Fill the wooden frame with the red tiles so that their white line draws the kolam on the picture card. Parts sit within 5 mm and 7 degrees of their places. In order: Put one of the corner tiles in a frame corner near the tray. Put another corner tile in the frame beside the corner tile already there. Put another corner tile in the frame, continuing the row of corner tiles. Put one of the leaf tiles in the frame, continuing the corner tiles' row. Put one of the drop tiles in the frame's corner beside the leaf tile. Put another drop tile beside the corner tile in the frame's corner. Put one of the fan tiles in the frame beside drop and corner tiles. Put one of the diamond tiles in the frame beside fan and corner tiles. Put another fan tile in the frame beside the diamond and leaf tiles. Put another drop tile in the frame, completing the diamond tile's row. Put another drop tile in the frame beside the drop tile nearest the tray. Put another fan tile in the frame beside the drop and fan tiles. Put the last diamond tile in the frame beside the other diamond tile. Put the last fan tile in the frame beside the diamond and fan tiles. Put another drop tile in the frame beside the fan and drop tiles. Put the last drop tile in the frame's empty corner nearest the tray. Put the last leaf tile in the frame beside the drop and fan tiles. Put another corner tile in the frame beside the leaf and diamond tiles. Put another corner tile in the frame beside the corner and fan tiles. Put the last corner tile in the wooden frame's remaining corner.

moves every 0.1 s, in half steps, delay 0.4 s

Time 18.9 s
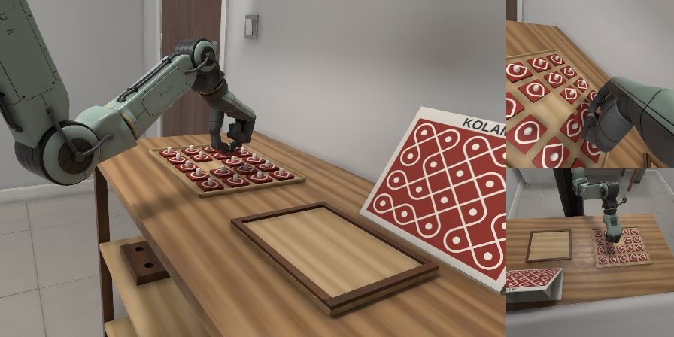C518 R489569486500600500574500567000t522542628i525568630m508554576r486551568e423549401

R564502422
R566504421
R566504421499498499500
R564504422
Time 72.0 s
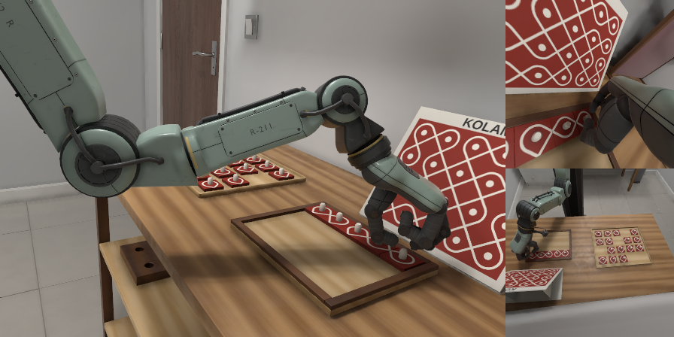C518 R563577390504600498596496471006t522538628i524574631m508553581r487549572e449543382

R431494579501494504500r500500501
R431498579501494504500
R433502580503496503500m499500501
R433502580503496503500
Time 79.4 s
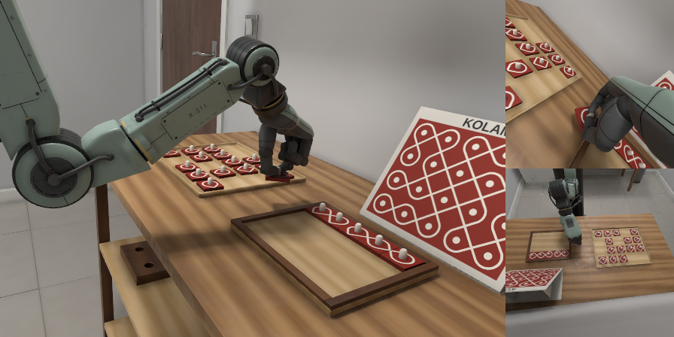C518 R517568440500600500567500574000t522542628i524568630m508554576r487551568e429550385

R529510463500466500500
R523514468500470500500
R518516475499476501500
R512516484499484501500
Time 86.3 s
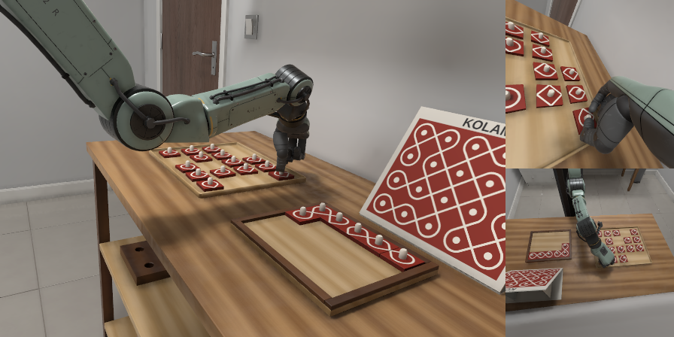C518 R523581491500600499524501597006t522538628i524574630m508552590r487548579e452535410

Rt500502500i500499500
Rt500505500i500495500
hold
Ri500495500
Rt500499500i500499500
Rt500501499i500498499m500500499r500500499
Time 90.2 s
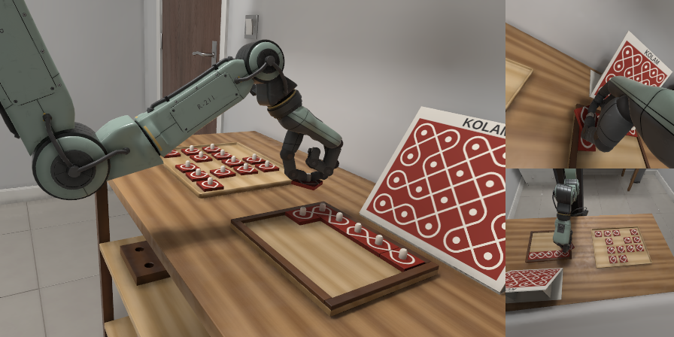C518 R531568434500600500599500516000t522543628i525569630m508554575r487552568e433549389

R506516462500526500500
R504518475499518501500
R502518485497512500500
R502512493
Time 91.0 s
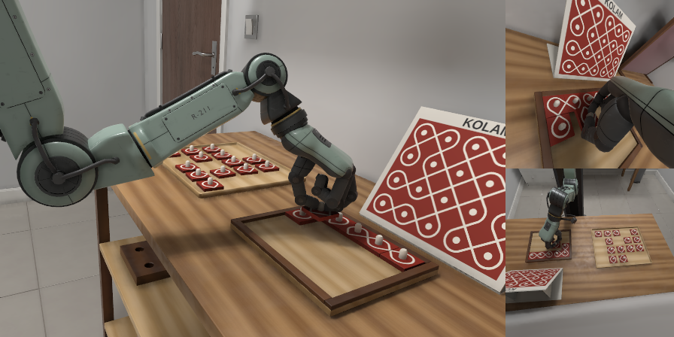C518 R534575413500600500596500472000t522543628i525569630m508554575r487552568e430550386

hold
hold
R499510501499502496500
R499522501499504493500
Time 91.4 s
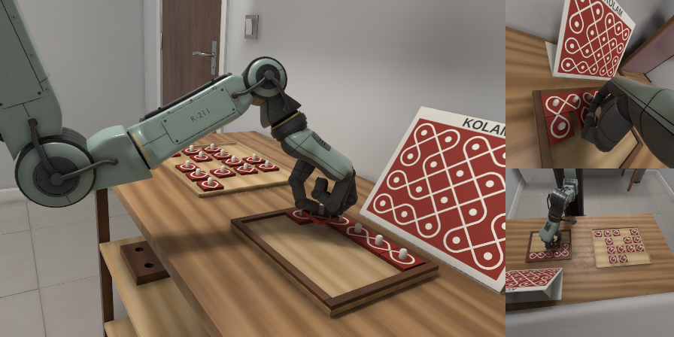C518 R534576413500600500596500472000t522543628i525569630m508554575r487552568e430550386

R497526500499504496500
R500522500
R501516501
R500512503
R500506506
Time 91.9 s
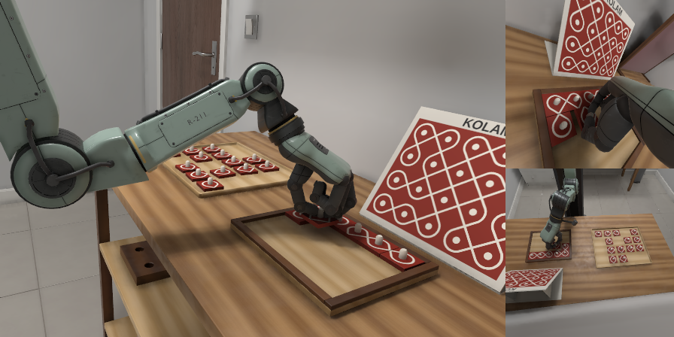C518 R534578413503600499595497470000t522543628i525569630m508554575r487552568e428551385

R501502507
hold
R501502501
hold
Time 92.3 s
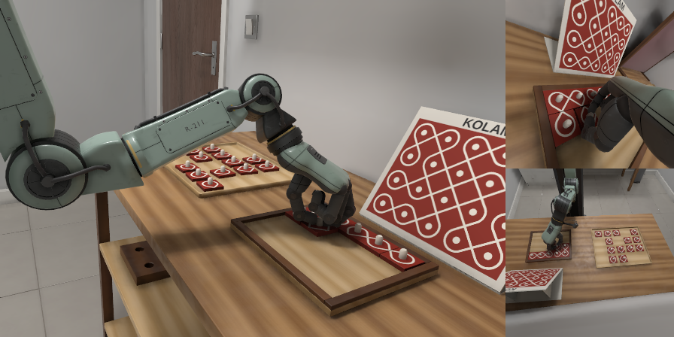C518 R534582413503600499595496469000t522543628i525569630m508554575r487552568e427551385

hold
Rt501503499i500496498
Rt500501500i500499500
Rt500499500i500501500
hold
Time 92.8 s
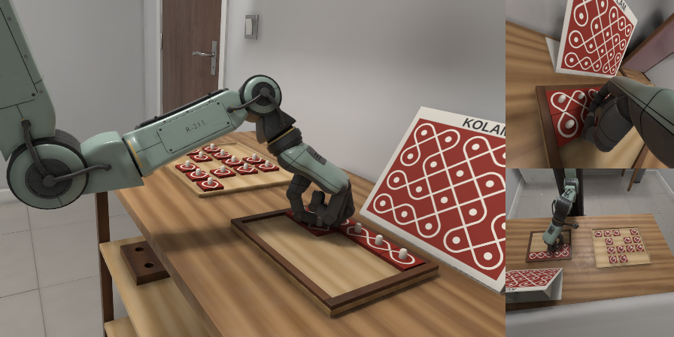C518 R534582414504600499595496470000t522542628i524569630m508554575r487552568e427551385

Rt500499500i500501500
Rt500499500i500501500
Rt500497500i500503500
Ri500504500
Rt501497500
hold
R500498500t500498500
R500492500
R501484501t500500501i499501501m499498514r500496512
R498474507500498500500t500501500i499499500
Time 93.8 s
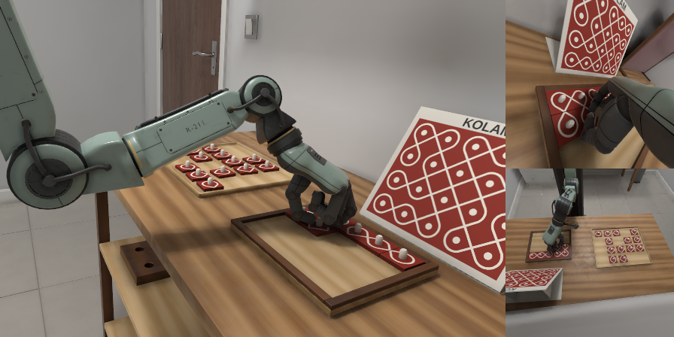C518 R534582414503600499595496470007t523538628i525573630m508554575r487552568e427551385

R494464514501494501500t500504499i500497498m500499508r500498507
R484464533500486503500t499500500i500499500m500501503r500500503
R475468555500476503500t500500501i500501501
R466474572500470503500m500500502
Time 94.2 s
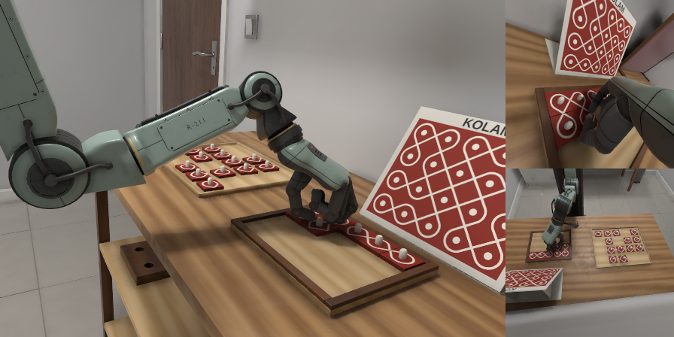C518 R534580415504600499595496470007t523537628i524574631m508552583r487549574e428551385

R461480582500466503500
R459484586500464503500
R458488587500464503500
R458490590503464503500
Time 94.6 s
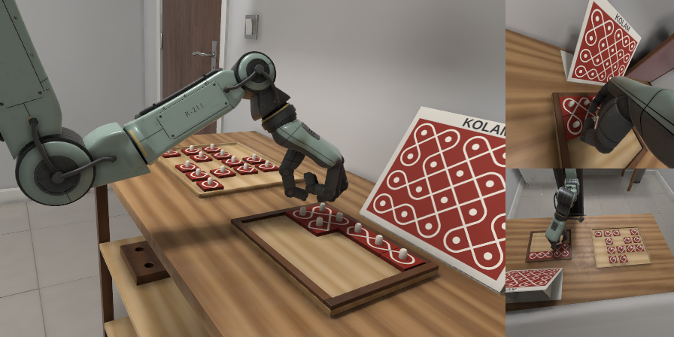C518 R530573424502600499598498483006t522538628i524574631m508553589r487548580e428550387

R458490590503464503500
R456490591501464501500
R455490593501464501500
R455490593501466501500
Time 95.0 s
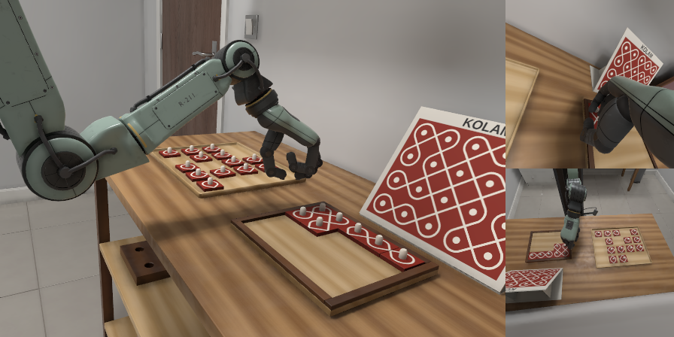C518 R521569443501600499599499510006t522538629i524574631m508552590r487548580e427550391

R455494593501466501500
R455496593501464501500
R456496591501464501500
R456498594503464500500
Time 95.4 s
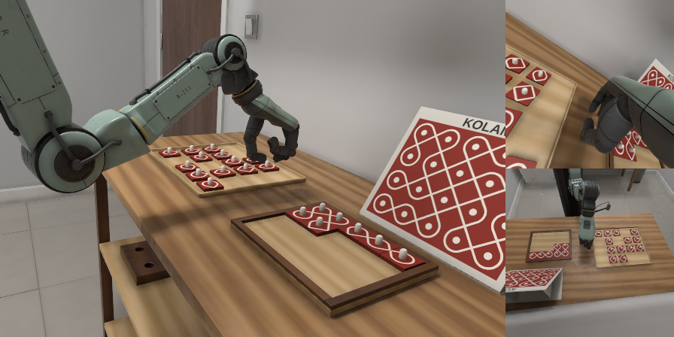C518 R511567463500600499593500536006t522538629i524574631m508552590r487548580e428549396

R456502594503464500500
R455504593501464501500
R456508591501466501500
R458510590503466500500
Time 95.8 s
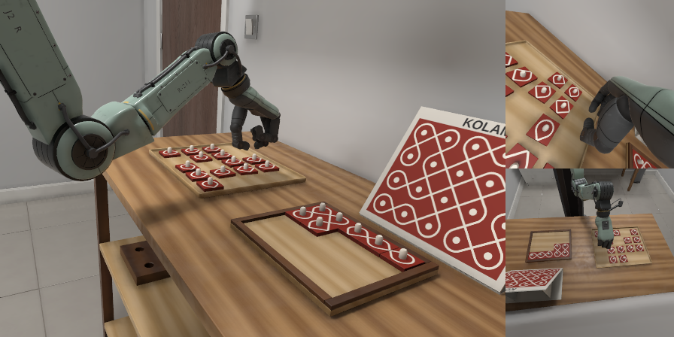C518 R501566484500600499580501560006t522538629i524574631m508552590r487548580e429547403

R458510590503464500500
R458512590501464501500
R458516587501466501500
R458520587503466500500
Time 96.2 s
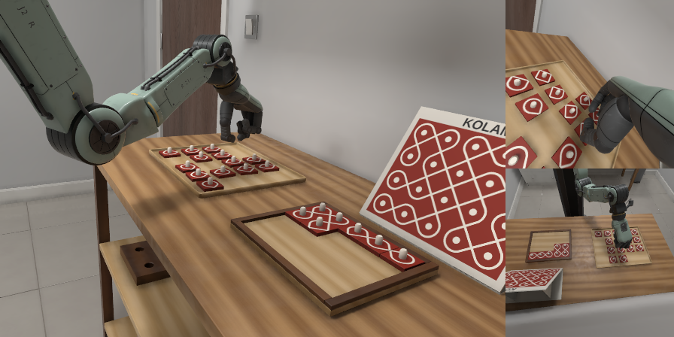C518 R491567504500600499561501579006t522538629i524574631m508552590r487548580e431543412

R459522583503466500500
R467524571503470500500
R473524557504476502500
R484524536504484502500
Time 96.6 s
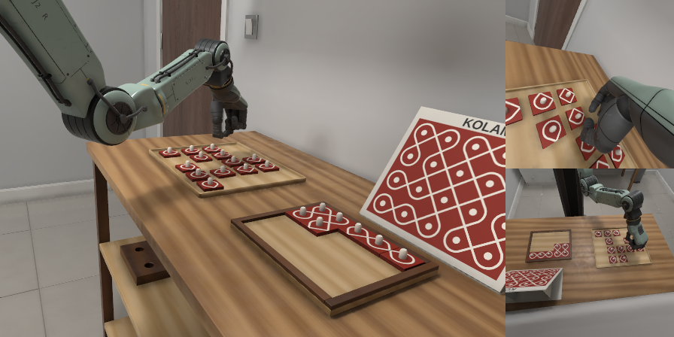C518 R481571524500600498538501593006t522538629i524574631m508552590r487548580e433537422

R492520521503492500500
R497514508
R500506503500498500500
hold
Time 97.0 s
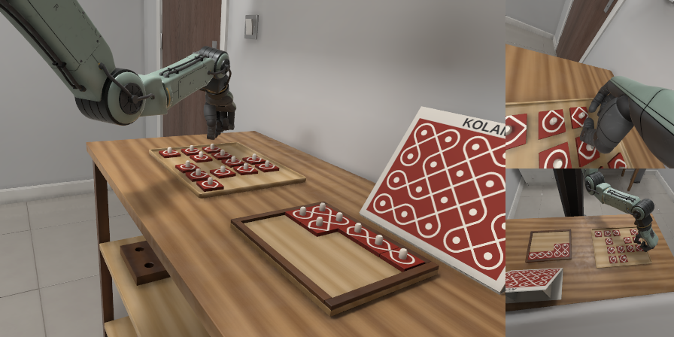C518 R474576539500600499517501599006t522538629i524574631m508552590r487548580e434530432

hold
hold
hold
hold
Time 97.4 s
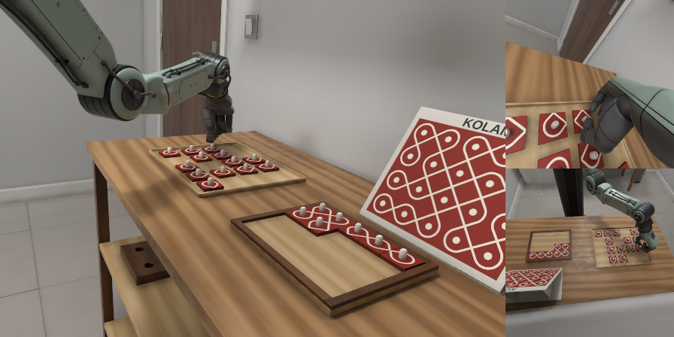C518 R473578541500600499514501599006t522538629i524574631m508552590r487548580e435529434

R500510500
R500518500
R500522500503500500500
R500520500
R500516500500500500500
R500510500
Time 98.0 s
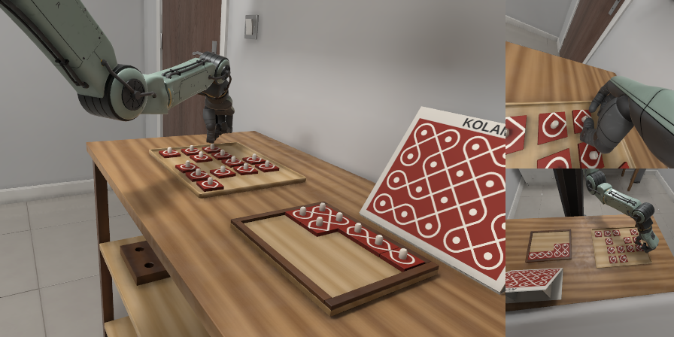C518 R473579540500600499514501599006t522538629i524574631m508552590r487548580e435529434

hold
hold
Rt500502500i500498500
Rt500506500i500495500
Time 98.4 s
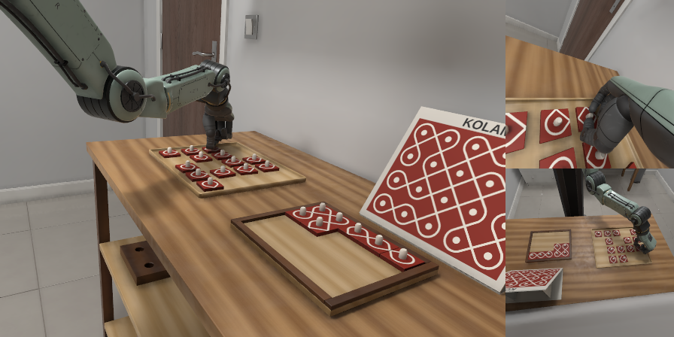C518 R473583540500600500514500599006t522538629i524574631m508552590r487548580e435529433

Rt500505500
Rt500501500i501495500
Rt500499499i500499500
Rt500502498i500498498m500500499r500500499
Rt500505498i500497498m500499496r500500496
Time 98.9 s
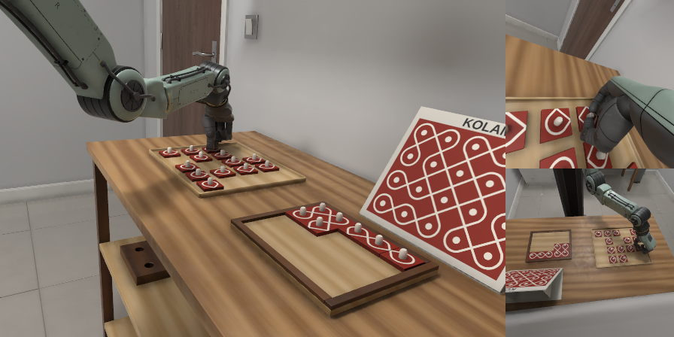C518 R473584540500600500514500599003t522540629i524572631m508552590r487548580e435529433

Rt501506498i501496498
Rm500500496r500500496
Ri501495498m500500496r500500497
Rm500500496r500500497
Rm500500496r500500497
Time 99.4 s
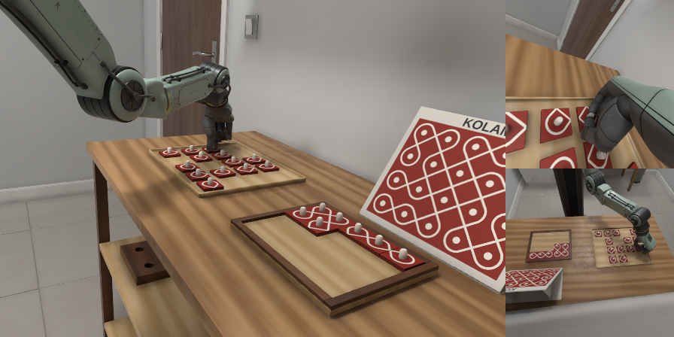C518 R473584540500600500514500599000t522542628i524569630m508552588r487548578e435529433

Rm500500496r500501497
R500498500
R500492500m500501497r500501497
R501484499
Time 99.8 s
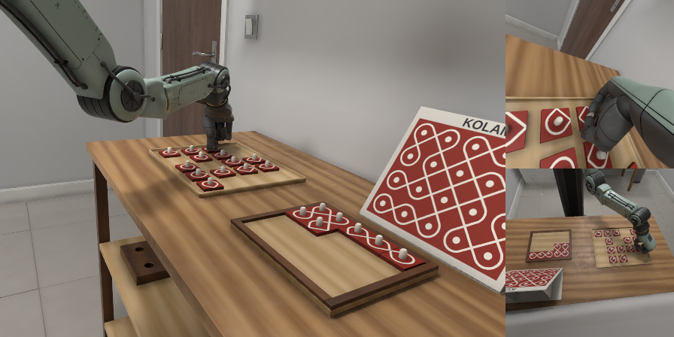C518 R473584540500600500514500599000t523542628i525569630m508552583r487548574e435529433

R503472492500504500500
R508462482500508500500t501505498i501495498m500501498r500502498
R517456463500514500500
R528456442500520500500
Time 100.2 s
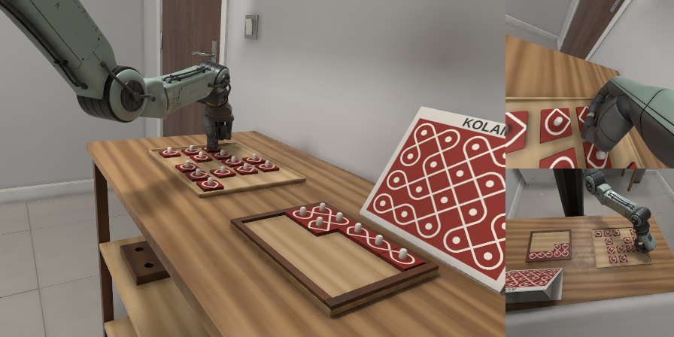C518 R473583540500600500514500599000t523543628i525569630m508552578r487549570e435529433

R537462422499526501500
R545468407499530501500
R545478402497532500500
R545484402497534500500
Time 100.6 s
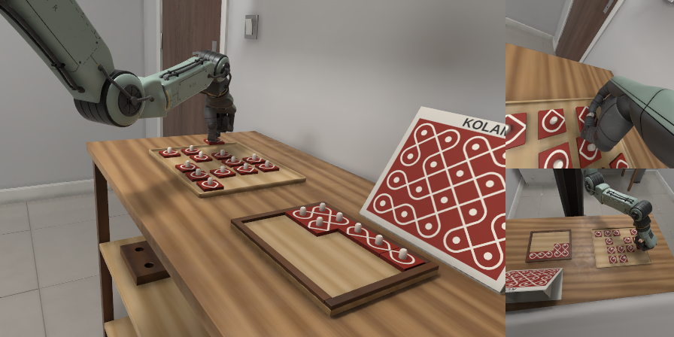C518 R475575536500600501520499598000t523543628i525569630m508554576r487551568e434532430

R547490400497534500500
R548494399499532501500
R548496399499532501500
R548498399497532500500
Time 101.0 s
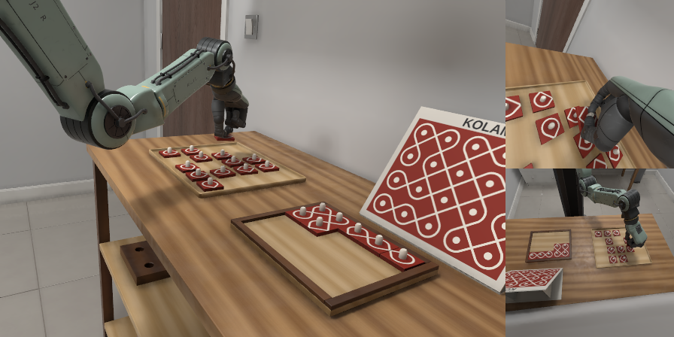C518 R484568517500600501541499591000t523543628i525569630m508554576r487551567e432539419

R548502399497530500500
R547504400497530500500
R548504399497532500500
R548504399497532500500
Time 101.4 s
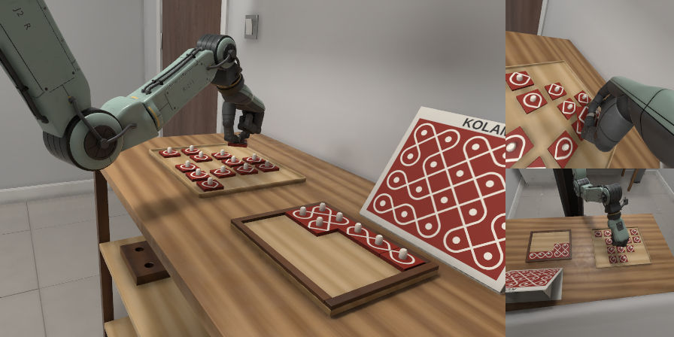C518 R494566495500600502562499578000t523543628i525569630m508554576r487551567e430545407

R548506399497530500500
R550506400497530500500
R550506400497530500500
R550506400497530500500
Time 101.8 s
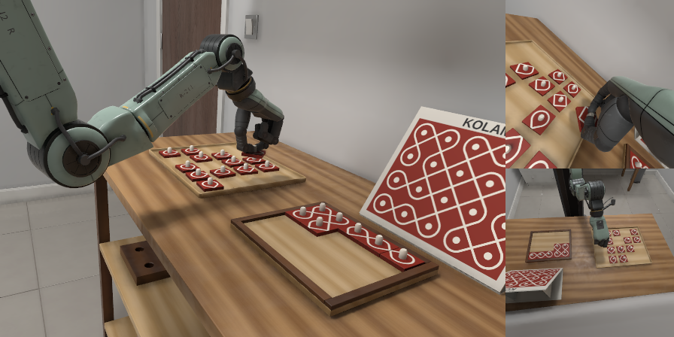C518 R505566473500600501579499562000t523543628i525569630m508554576r487551567e428548397

R548506399500532500500
R548506399499532499500
R548508402497532500500
R550508403497532500500
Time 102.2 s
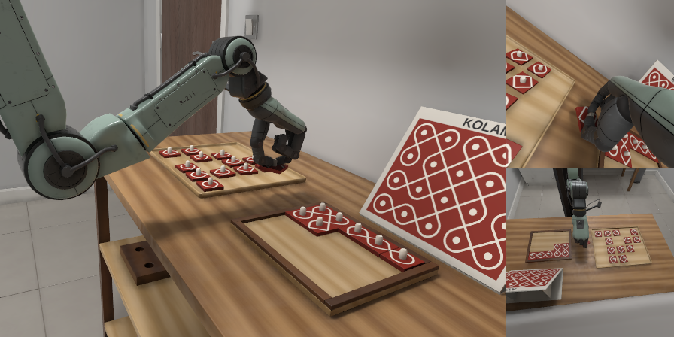C518 R516567451500600501591500542000t523543628i525569630m508554576r487551567e428550391

R552510403499532499500
R551512405499530499500
R543516417499526499500
R535518435497522500500
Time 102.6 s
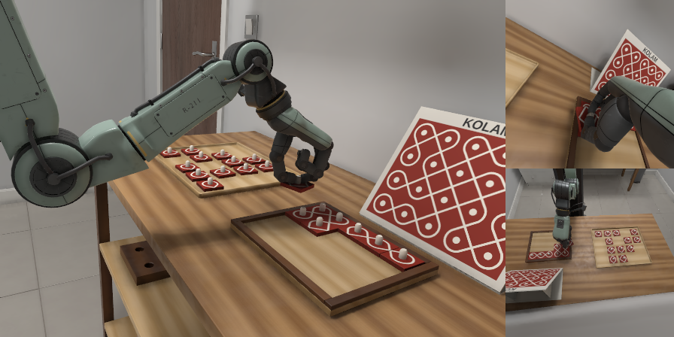C518 R526569429500600501598500519000t523543628i525569630m508554576r487551567e428550386

R523520460497516500500
R512520481499508499500
R503516492t500504499
R500508497t500502499i500497498m500500501
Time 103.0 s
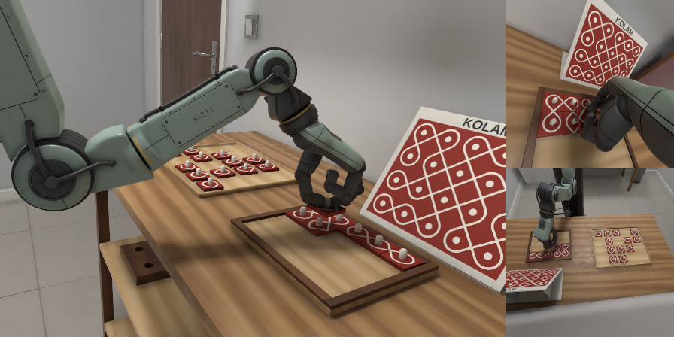C518 R537571409500600501600500497000t523543628i525569630m508554576r487551567e431550382

Ri500498499m500500502r500500502
R500502500t501502499m500500503r500499503
Rm500499503r500499503
Rr500499502
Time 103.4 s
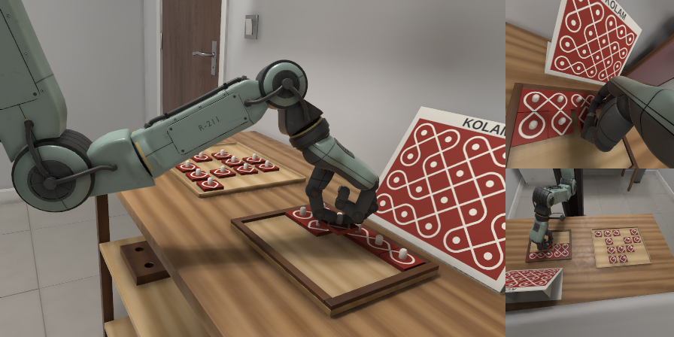C518 R540575403500600500599500490000t523542628i525569630m508554576r487551567e432550381

hold
hold
R501510501503500497500
R501520501504500496500
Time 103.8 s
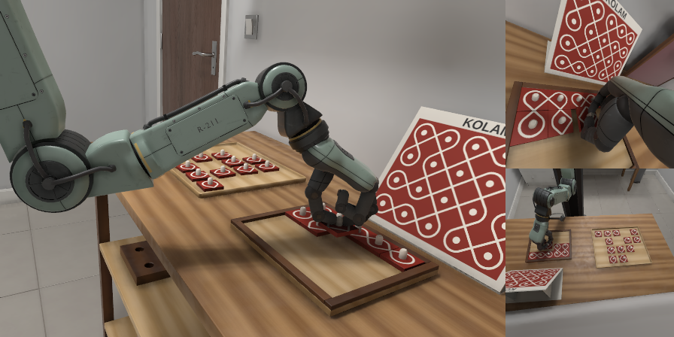C518 R540576403500600500599500490000t523542629i524569630m508553579r487551570e432550381

R500524500503500497500i500497499m500500501r500500501
R500520500
R500516500
R501512501r500500499
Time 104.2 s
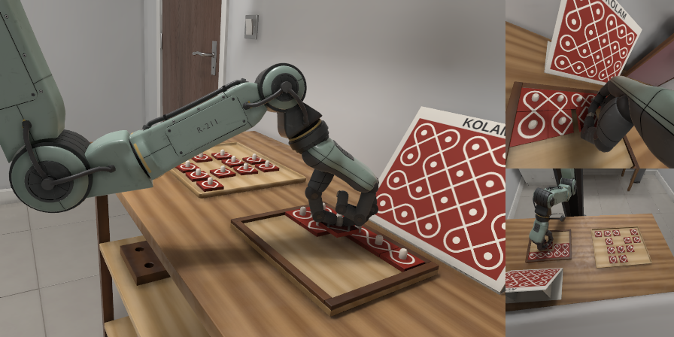C518 R540577403501600501599499490000t523542629i524569630m508553579r487550571e431550381

R501506504
R501502507
hold
R501500501
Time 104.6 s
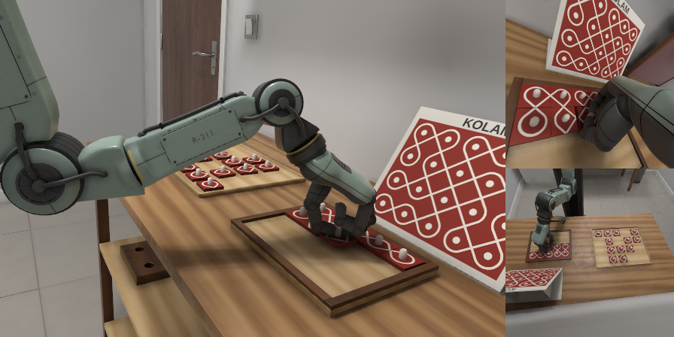C518 R540581403502600502599498490000t523542629i524569631m508553580r487550572e429551381

hold
hold
Rt500502500i500498499
Rt500501500i500499500
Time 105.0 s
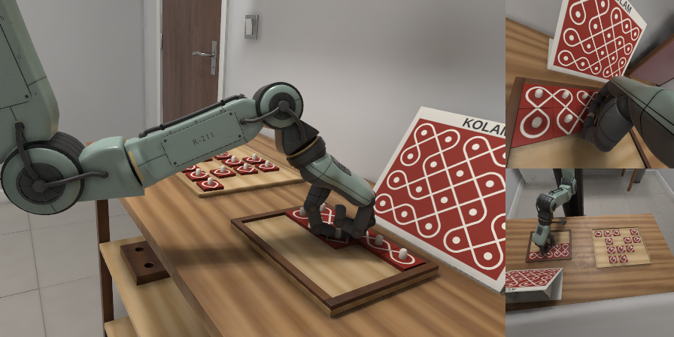C518 R541582404502600502599498490000t523542629i524569631m508553580r487550571e429551381

Rt500499500i500501500
hold
Rt500499500i500501500
Rt500499500i500501500
Rt500497500i499503500
Rt500496500i499504500
Rt501498500i500503500
Rt500499500i500501500
hold
R500494500
R499484501
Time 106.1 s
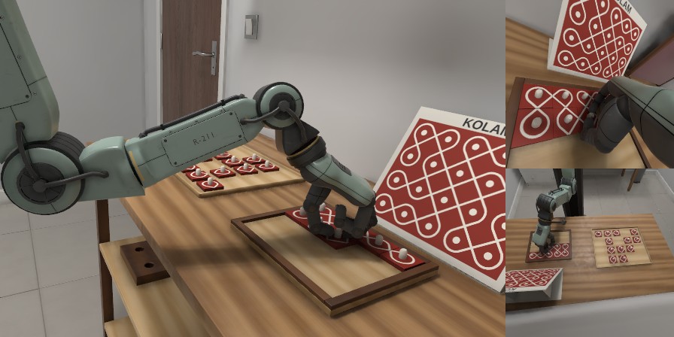C518 R541582404502600502599498490005t523538629i524573631m508553580r487550571e429551381

R498472507500496500500t500501500m500500503r500499503
R495464515499494501500m500500506r500499506
R488464538499486501500m500500507r500499506
R483470562499476501500m500500505r500499505
R477478581499468501500
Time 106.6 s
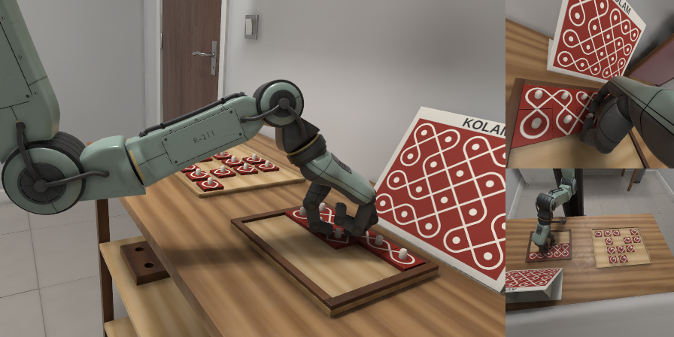C518 R541581404502600502599498490007t523537629i524574631m508553580r487550571e430551381

R472486591499466501500m500500502r500500502
R472492596499464501500
R471494599499464501500
R470496601501464501500
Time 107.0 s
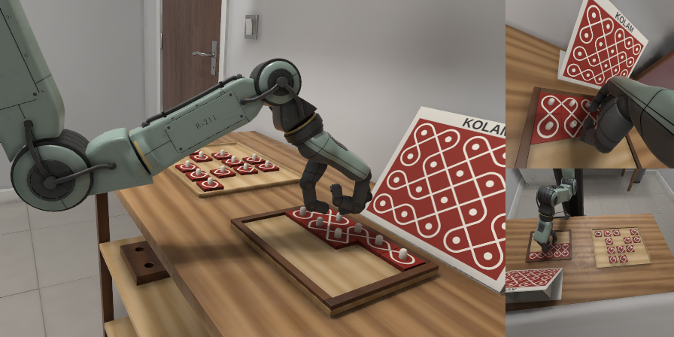C518 R538573412502600501600498501006t523538629i524574631m508552588r487548577e431550383

R469500599501464501500
R469500599501464501500
R467500600501464501500
R467500600501464501500
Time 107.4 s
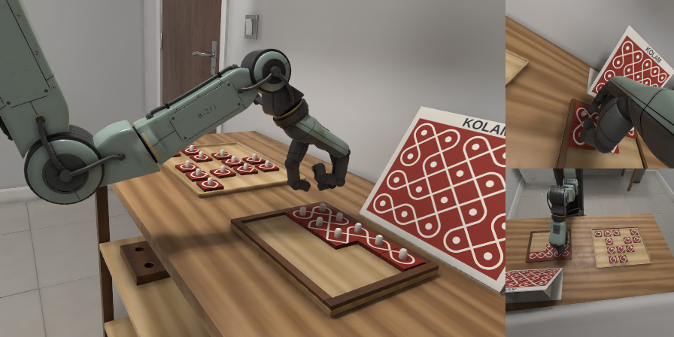C518 R532571433501600500596499527006t523538629i524574631m508552589r487548579e433549388

R469500602503464500500
R470498601503466500500
R469498599503466500500
R469500599501464501500
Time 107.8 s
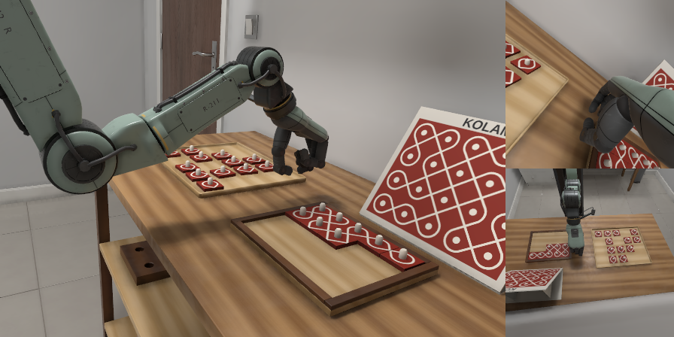C518 R525571455500600499585500553006t523538629i524574631m508552589r487548579e435547394

R470500601500464500500
R470502601501464499500
R471504599503464500500
R473508598503464500500
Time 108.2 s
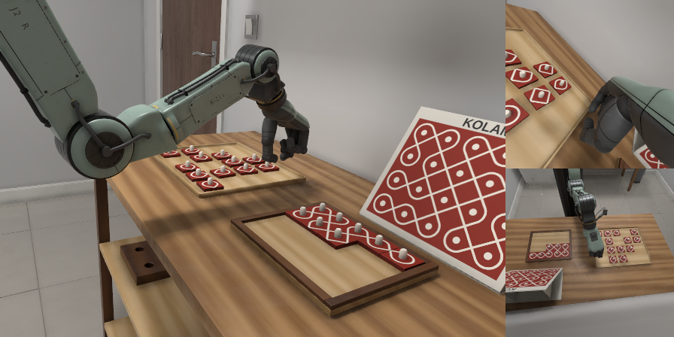C518 R518571477500600500568500573006t523538629i524574631m508552589r487548579e438544402

R473512592503466500500
R478518577503470500500
R483522562503476500500
R490522539503484500500
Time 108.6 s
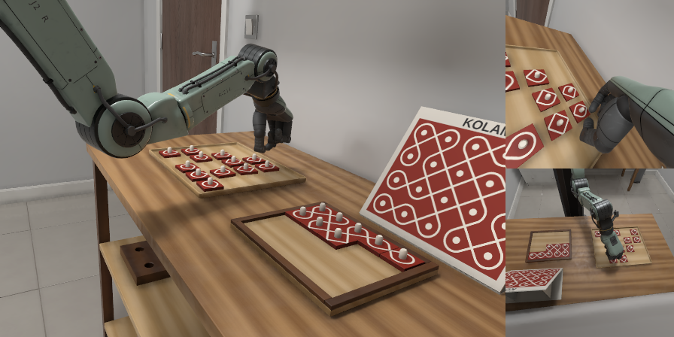C518 R511571500500600499545501589006t523538629i524574631m508552589r487548579e443538413

R496520520503492500500
R501514507
R500508503
hold
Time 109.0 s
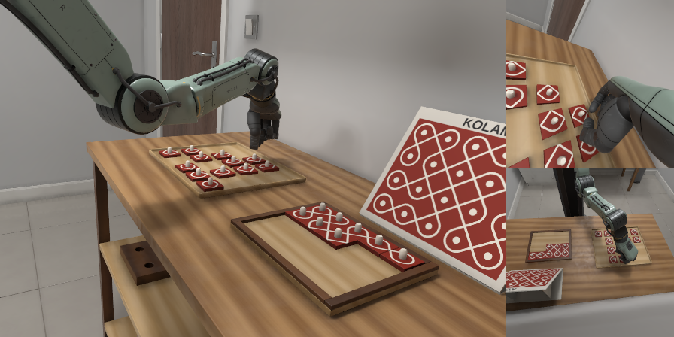C518 R506575517500600499523501597006t523538629i524574631m508552589r487548579e447531423

R501502499500500500500
hold
hold
hold
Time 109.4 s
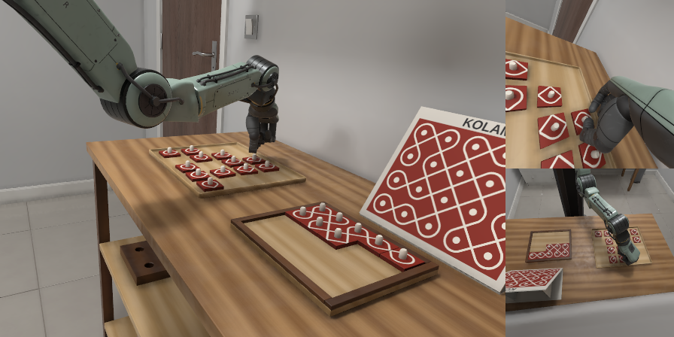C518 R505578520500600500520500598006t523538629i524574631m508552589r487548579e448529425

R500508500
R500516500
R503522500
R503520500
